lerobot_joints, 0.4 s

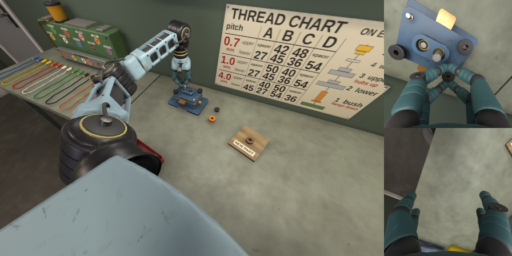R joints 168 50 -147 116 -47 87 172, 376 -249 270, -1 0 -100, 66 75 -1, 112, tips 19 -66 131, 19 66 131, -19 66 131, -19 -66 131. L joints 55 66 -39 69 -110 101 130, 487 532 86, 0 0 -100, -70 71 0, 0, tips 19 6 130, 19 -6 130, -19 -5 130, -19 6 131. Torso joints 683. Base. Head 47 52. Camera 104 56 515, 42 44 -79, 73 -68 0
{"right_j1.pos": 168.0, "right_j2.pos": 49.7, "right_j3.pos": -146.6, "right_j4.pos": 116.0, "right_j5.pos": -46.9, "right_j6.pos": 86.7, "right_j7.pos": 171.9, "right_grip.pos": 100, "right_thumb_x.pos": 18.6, "right_thumb_y.pos": -65.9, "right_thumb_z.pos": 131.1, "right_index_x.pos": 18.6, "right_index_y.pos": 65.7, "right_index_z.pos": 131.2, "right_middle_x.pos": -18.6, "right_middle_y.pos": 65.7, "right_middle_z.pos": 131.2, "right_ring_x.pos": -18.6, "right_ring_y.pos": -65.7, "right_ring_z.pos": 131.2, "left_j1.pos": 55.1, "left_j2.pos": 65.9, "left_j3.pos": -39.2, "left_j4.pos": 69.1, "left_j5.pos": -109.5, "left_j6.pos": 101.4, "left_j7.pos": 129.9, "left_grip.pos": 0, "left_thumb_x.pos": 18.8, "left_thumb_y.pos": 5.9, "left_thumb_z.pos": 130.3, "left_index_x.pos": 18.6, "left_index_y.pos": -5.7, "left_index_z.pos": 130.3, "left_middle_x.pos": -18.6, "left_middle_y.pos": -5.4, "left_middle_z.pos": 130.3, "left_ring_x.pos": -18.6, "left_ring_y.pos": 6.2, "left_ring_z.pos": 130.7, "t1.pos": 682.5, "forward.pos": 0.0, "left.pos": 0.0, "turn_left.pos": 0.0, "pan.pos": 46.8, "tilt.pos": 52.5}

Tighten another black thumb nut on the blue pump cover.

{"right_j1.pos": 167.9, "right_j2.pos": 49.6, "right_j3.pos": -146.6, "right_j4.pos": 115.9, "right_j5.pos": -46.9, "right_j6.pos": 86.7, "right_j7.pos": 171.9, "right_grip.pos": 100, "right_thumb_x.pos": 18.6, "right_thumb_y.pos": -65.8, "right_thumb_z.pos": 131.2, "right_index_x.pos": 18.6, "right_index_y.pos": 65.7, "right_index_z.pos": 131.2, "right_middle_x.pos": -18.6, "right_middle_y.pos": 65.7, "right_middle_z.pos": 131.2, "right_ring_x.pos": -18.6, "right_ring_y.pos": -65.7, "right_ring_z.pos": 131.2, "left_j1.pos": 57.6, "left_j2.pos": 66.8, "left_j3.pos": -43.5, "left_j4.pos": 69.2, "left_j5.pos": -107.9, "left_j6.pos": 100.2, "left_j7.pos": 64.4, "left_grip.pos": 0, "left_thumb_x.pos": 18.8, "left_thumb_y.pos": -4.1, "left_thumb_z.pos": 125.3, "left_index_x.pos": 18.6, "left_index_y.pos": 9.3, "left_index_z.pos": 122.3, "left_middle_x.pos": -18.6, "left_middle_y.pos": 9.6, "left_middle_z.pos": 122.2, "left_ring_x.pos": -18.6, "left_ring_y.pos": -9.8, "left_ring_z.pos": 122.7, "t1.pos": 682.5, "forward.pos": 0.0, "left.pos": 0.1, "turn_left.pos": 0.0, "pan.pos": 46.8, "tilt.pos": 52.5}
